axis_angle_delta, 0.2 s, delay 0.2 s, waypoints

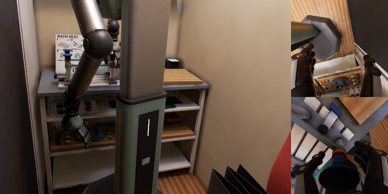R 396 -163 942, 1 0 -100, -92 -40 -1, 79, tips 0 -49 145, 23 47 147, 0 48 147, -23 47 146. L 75 251 670, 0 2 -100, 66 75 1, 126, tips 0 76 145, 23 -74 147, 0 -74 147, -23 -74 147. Base. Camera -900 644 1301, 71 -61 -35, -63 -78 6

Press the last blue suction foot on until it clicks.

right position: 0.0 0.0 -0.6; gripper: 7.9; thumb: 0.0 0.0 0.0; index: 0.0 0.0 0.0; middle: 0.0 0.1 0.0; ring: 0.0 0.0 0.0
left position: 0.0 0.1 0.0; rotation: -0.65 0.33 -0.68 0.2
base: 0.0 0.0 0.0
